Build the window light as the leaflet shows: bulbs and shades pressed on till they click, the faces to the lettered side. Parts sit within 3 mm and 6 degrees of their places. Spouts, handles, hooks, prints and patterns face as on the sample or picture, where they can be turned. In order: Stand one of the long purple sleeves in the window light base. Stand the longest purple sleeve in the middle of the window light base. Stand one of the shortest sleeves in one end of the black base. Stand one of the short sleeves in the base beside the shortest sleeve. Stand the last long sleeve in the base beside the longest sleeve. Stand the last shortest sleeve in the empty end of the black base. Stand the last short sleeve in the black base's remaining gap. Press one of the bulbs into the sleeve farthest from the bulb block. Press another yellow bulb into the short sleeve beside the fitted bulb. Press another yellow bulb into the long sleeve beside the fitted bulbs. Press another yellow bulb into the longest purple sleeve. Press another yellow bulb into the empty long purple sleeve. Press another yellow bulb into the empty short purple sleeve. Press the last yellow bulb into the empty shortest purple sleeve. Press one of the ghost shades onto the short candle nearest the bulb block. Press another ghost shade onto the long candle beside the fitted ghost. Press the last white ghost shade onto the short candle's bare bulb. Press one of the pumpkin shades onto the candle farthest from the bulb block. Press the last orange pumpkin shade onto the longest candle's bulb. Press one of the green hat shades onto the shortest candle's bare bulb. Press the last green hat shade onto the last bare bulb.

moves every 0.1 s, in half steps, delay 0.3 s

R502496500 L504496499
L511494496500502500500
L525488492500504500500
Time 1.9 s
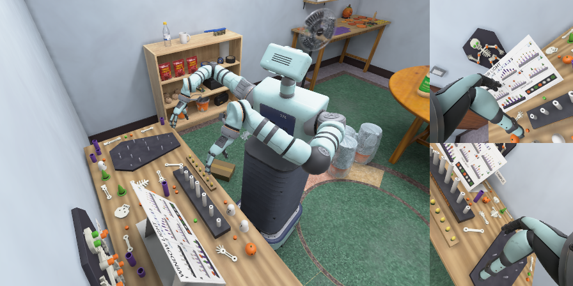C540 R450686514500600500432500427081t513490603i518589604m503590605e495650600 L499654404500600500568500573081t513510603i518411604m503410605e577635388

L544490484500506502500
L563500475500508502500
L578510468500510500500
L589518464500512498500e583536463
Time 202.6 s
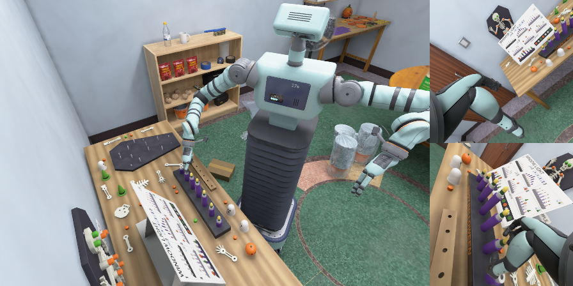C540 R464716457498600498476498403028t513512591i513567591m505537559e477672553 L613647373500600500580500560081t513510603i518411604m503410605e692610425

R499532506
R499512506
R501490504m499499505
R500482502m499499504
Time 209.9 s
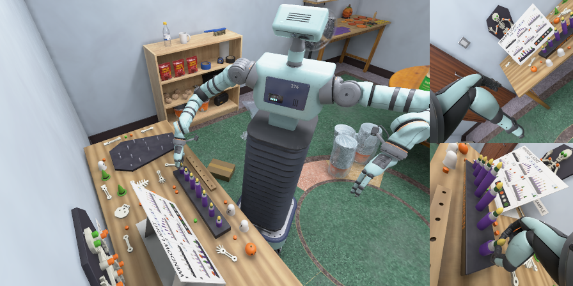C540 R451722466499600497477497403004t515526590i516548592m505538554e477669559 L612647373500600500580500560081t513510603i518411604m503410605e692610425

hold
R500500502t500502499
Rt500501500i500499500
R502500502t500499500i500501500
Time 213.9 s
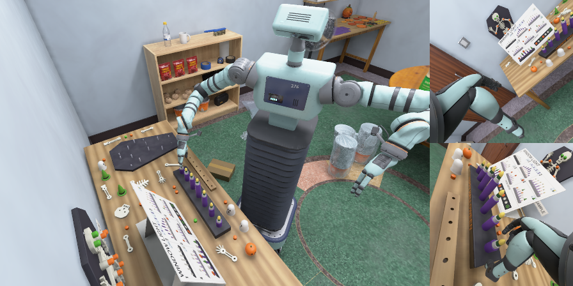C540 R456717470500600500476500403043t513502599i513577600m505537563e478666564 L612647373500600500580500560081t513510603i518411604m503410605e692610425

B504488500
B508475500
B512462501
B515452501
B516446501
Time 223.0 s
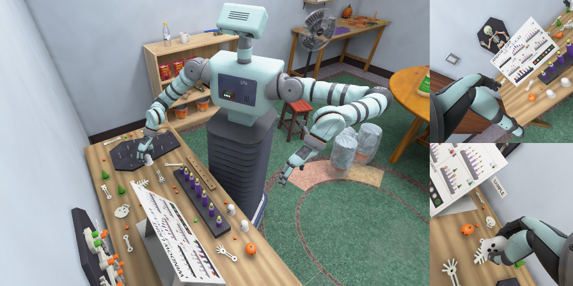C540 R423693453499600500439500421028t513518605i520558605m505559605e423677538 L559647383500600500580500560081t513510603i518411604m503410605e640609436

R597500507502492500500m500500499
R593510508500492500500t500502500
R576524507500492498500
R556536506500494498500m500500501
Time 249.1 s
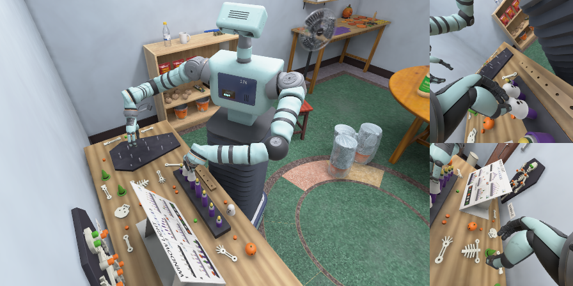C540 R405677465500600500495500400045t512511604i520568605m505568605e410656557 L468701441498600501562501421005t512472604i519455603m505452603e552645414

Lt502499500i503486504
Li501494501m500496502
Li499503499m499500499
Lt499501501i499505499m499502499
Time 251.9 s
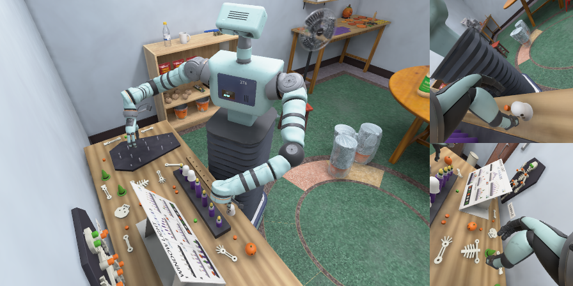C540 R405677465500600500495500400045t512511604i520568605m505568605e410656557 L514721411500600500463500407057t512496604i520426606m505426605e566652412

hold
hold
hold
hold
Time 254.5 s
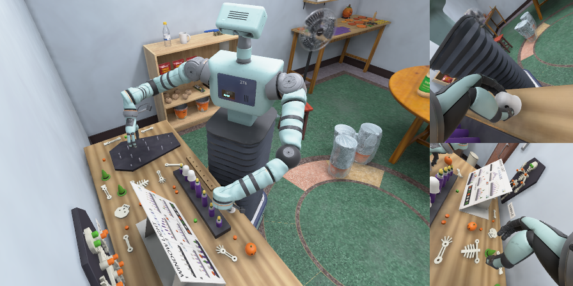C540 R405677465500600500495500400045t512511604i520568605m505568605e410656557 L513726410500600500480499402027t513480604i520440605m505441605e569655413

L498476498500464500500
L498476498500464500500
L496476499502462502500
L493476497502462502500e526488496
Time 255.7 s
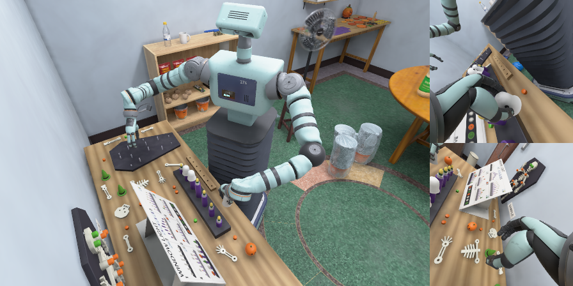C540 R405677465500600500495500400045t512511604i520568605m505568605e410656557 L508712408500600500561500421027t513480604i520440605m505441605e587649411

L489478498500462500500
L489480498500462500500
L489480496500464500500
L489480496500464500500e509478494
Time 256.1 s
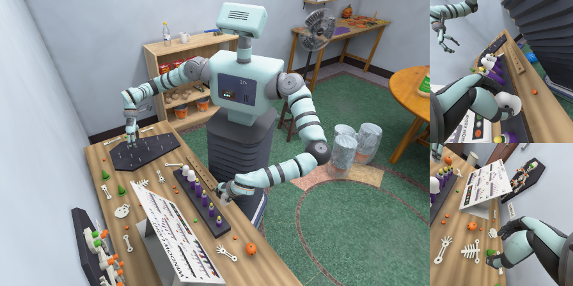C540 R405677465500600500495500400045t512511604i520568605m505568605e410656557 L505708407500600500581500441027t513480604i520440605m505441605e591647410

L489480498500464502500
L489478498500464502500
L489478498500462500500
L489480496500462500500
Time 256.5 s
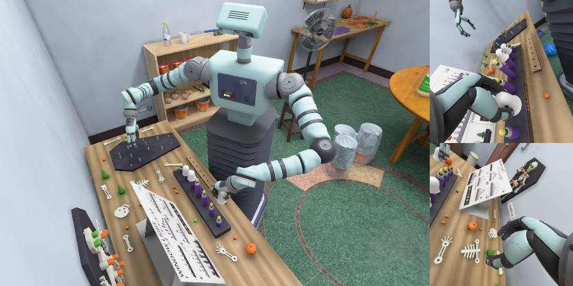C540 R405677465500600500495500400045t512511604i520568605m505568605e410656557 L502704406500600500594500467027t513480604i520440605m505441605e593643409

L489480496500464502500
L489480496500464502500
L489480498500462500500
L489478498500462500500
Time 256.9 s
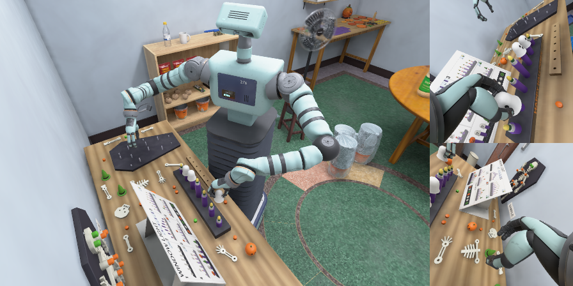C540 R405677465500600500495500400045t512511604i520568605m505568605e410656557 L500700405499600500600501494027t513480604i520440605m505441605e594640408

L489478496500462500500
L487480496500462500500
L485484497500462500500
L485490497500462500500
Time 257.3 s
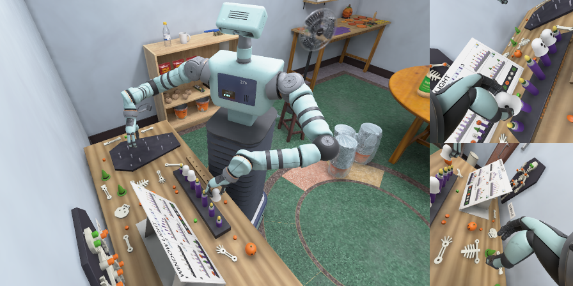C540 R405677465500600500495500400045t512511604i520568605m505568605e410656557 L497696404499600500597501523027t513480604i520440605m505441605e592640408

L489502498500462500500
L493512497500464500500
L498518498500464502500
L500520502500464502500
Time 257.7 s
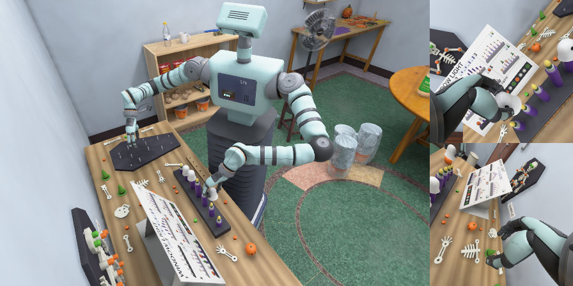C540 R405677465500600500495500400045t512511604i520568605m505568605e410656557 L493694403500600500587500550027t513480604i520440605m505441605e587642408

L502522502500474500500
L502522502500484500500
L502514502500492500500
hold
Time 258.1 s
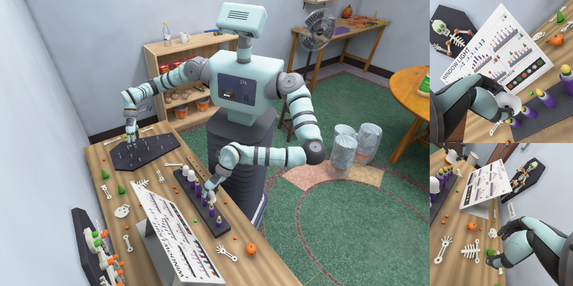C540 R405677465500600500495500400045t512511604i520568605m505568605e410656557 L492699402499600500571501571027t513480604i520440605m505441605e583648410

hold
hold
hold
hold
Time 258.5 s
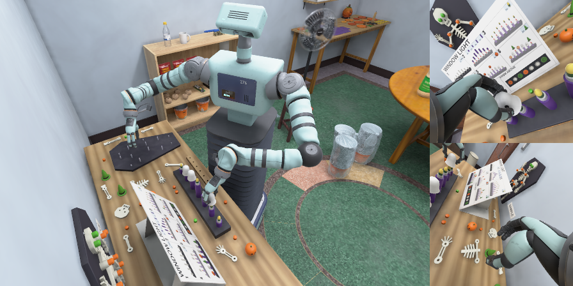C540 R405677465500600500495500400045t512511604i520568605m505568605e410656557 L492701402499600500567500574027t513480604i520440605m505441605e583650410

hold
L502512500
L504526499
L504532501500502500500
L502532502
L500526502
L502522502
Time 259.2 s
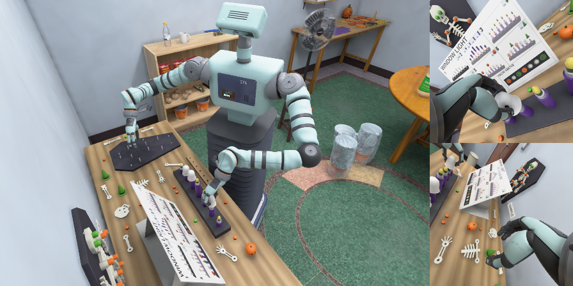C540 R405677465500600500495500400045t512511604i520568605m505568605e410656557 L493707402500600500567500574027t513480604i520440605m505441605e583652412

L504516501
L502510502
L502504502
hold
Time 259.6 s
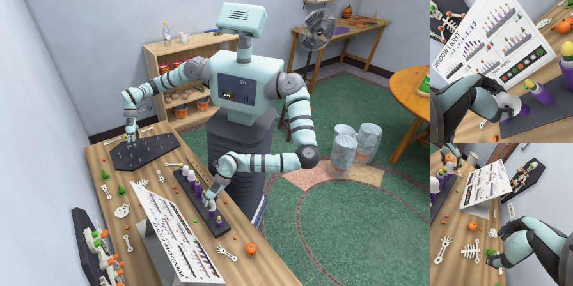C540 R405677465500600500495500400045t512511604i520568605m505568605e410656557 L492712402499600500567500574027t513480604i520440605m505441605e582655413

hold
Lt501494499i499504499m500502499
L502498502t500498500i500501500m500501500
L502496502t500501500i500499500m500499500
Lt500501500i500499500m500499500
Lt500502500i500498500m500498500
L502496502t500502500i500497500m500497500
L502490502t500503500i500497500m500497500
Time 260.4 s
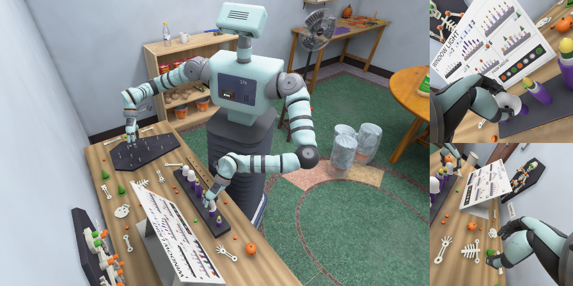C540 R405677465500600500495500400045t512511604i520568605m505568605e410656557 L492713402499600500567500574030t513482604i520439605m505440605e582656413

L502484500
L502482500t500502500m500498500
L502480502e497486492
L502484502t500501500
hold
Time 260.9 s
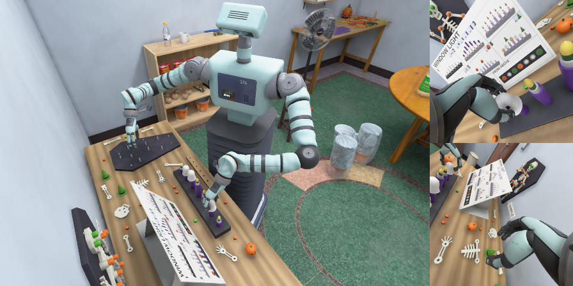C540 R405677465500600500495500400045t512511604i520568605m505568605e410656557 L492711402499600500567500574036t512484604i520436605m505437605e582655413

hold
hold
L502482502500500498500t500494500i500505500m500505500
L502470502t500489500i500511500m500510500
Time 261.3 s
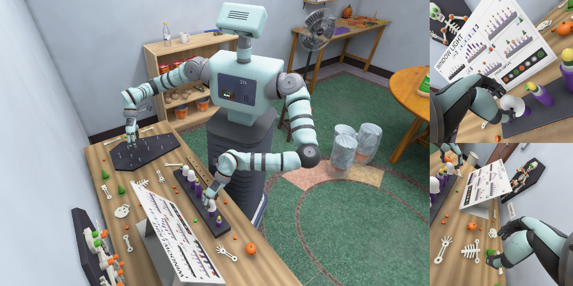C540 R405677465500600500495500400045t512511604i520568605m505568605e410656557 L492709402499600500567500574037t512485604i520436605m506436605e582653412

L502474502t500488500i500512500m500511500
L502484502t500495500i500506500m500506500
Lt501487496i499506498m500506498
Lt500501500i500502500m500501500
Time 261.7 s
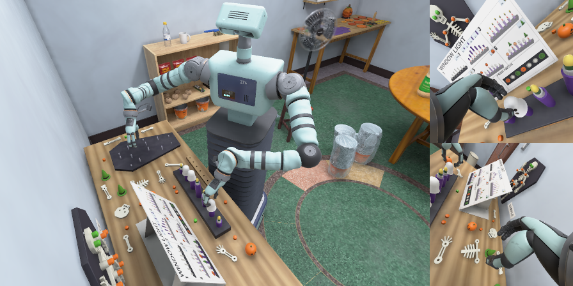C540 R405677465500600500495500400045t512511604i520568605m505568605e410656557 L492705403500600500567500574020t512477604i520444605m506444605e582651411

Lt500498500i500501500
L502500502t502482492i499510496m499509496
L502504502t500501501i500501501m500501501
L502506502t501495498i500502499m500503499
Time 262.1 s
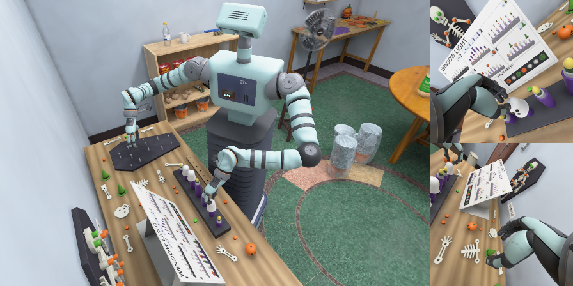C540 R405677465500600500495500400045t512511604i520568605m505568605e410656557 L492704403500600500567500574011t513472604i520449605m506447605e582651411

L502510502t503482491i498510496m500509496
L504516501t500497500i500501500m500502500
L507522503t501488495i499507498m499506498
L509530503t502487493i499508497m499506497
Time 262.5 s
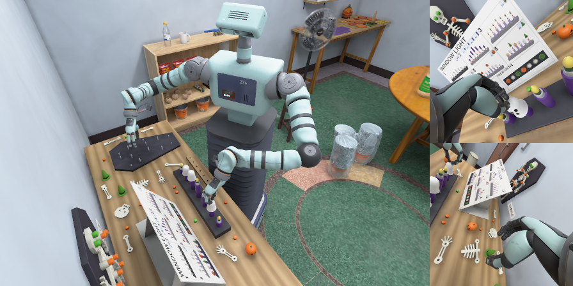C540 R405677465500600500495500400045t512511604i520568605m505568605e410656557 L492705403500600500567500574000t514463601i519454603m505453603e582651411

L509536505t501493497i499505499m500504499
L511542504t500498500i500503500m500500501
L511542504t500502501i500501501m500498501
R501498496 L501500496500500500500
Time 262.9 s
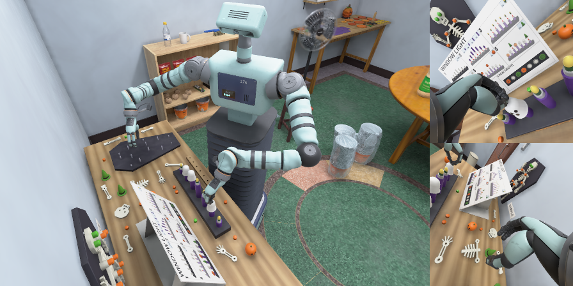C540 R405677465500600500495500400045t512511604i520568605m505568605e410656557 L492706402499600498567502574000t514459600i519454603m505457602e582652412

hold
hold
hold
hold
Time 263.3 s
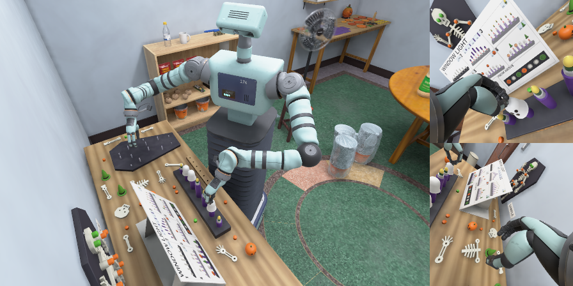C540 R405678465500600500495500400045t512511604i520568605m505568605e410656557 L492705402498600498567503574000t514461601i520453604m505455603e583652412

L502500502
L502494500502500500500t499517504i500492501m501491502
L502478500504500497500t499527504i501487501m501485502
L511468492503504495500t499530503i500482501m500481502
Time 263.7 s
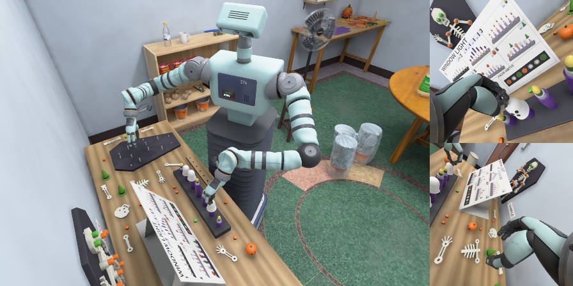C540 R405677465500600500495500400045t512511604i520568605m505568605e410656557 L492705402498600498567503574000t514461600i520454604m505455603e583652412

L530472476502514498500t500521501i500481501m500481501
L549486457500522500500t500516500i500481500m500482500
L563504442500528500500t500513500i500484500m500484500
L572516435500532500500
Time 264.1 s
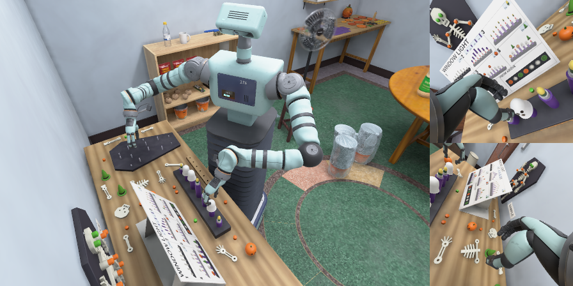C540 R404677465500600500495500400045t512511604i520568605m505568605e410656557 L494701399500600500571499571040t513489605i520436606m505436605e586648410

L573522432500532500500
L573522432500532500500
L571522433500534500500
L571522431500532500500
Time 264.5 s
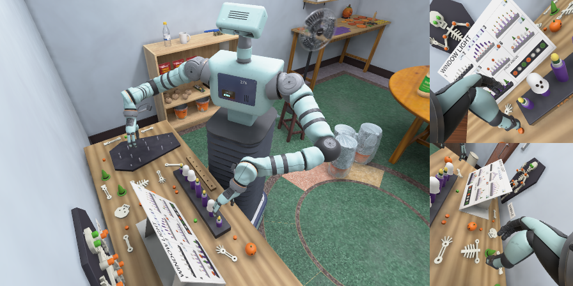C540 R405677465500600500495500400045t512511604i520568605m505568605e410656557 L509704386501600500585499553068t512501605i520420606m505420605e599642410

L569524433498532500500
L561532443498532500500
L544548462500528500500
L527554479500522500500
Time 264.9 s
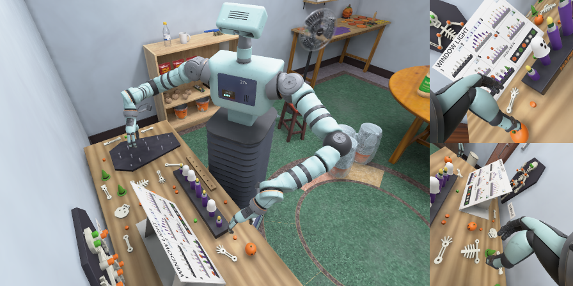C540 R405677465500600500495500400045t512511604i520568605m505568605e410656557 L525710370501600500595499531069t512502605i520420606m505420605e605639411

L511544492498514500500
L502530500498506500500
hold
L501500504
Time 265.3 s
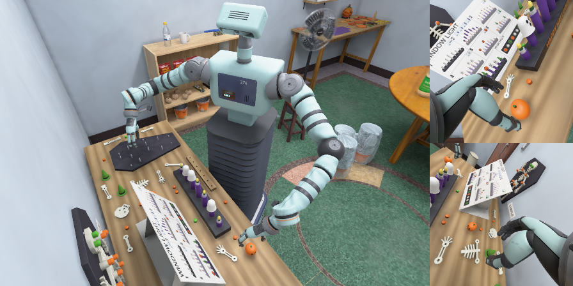C540 R405677465500600500495500400045t512511604i520568605m505568605e410656557 L531720364500600501599500514069t512502605i520420606m505420605e601649413

hold
hold
L500498500500502500500
hold
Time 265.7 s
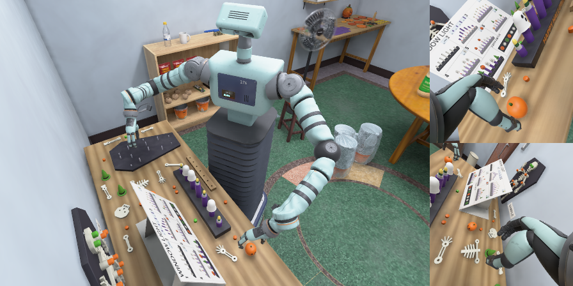C540 R405677465500600500495500400045t512511604i520568605m505568605e410656557 L531723364500600500599500514069t512502605i520420606m505420605e600650414

L500496502500500500500
hold
hold
L502498502
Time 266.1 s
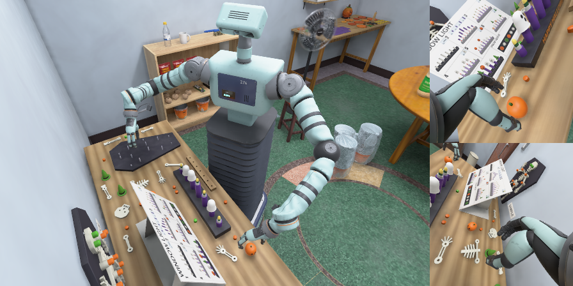C540 R405677465500600500495500400045t512511604i520568605m505568605e410656557 L531723364500600500599500513069t512502605i520420606m505420605e600650414

L502500502t500497500i500501500m500503500
L500512502t500492500i500507500m500508500
L500526500t500488500i500510500m500512500
L500536500t500489500i500510500m500512500
L500540502t500496500i500509500m500505500
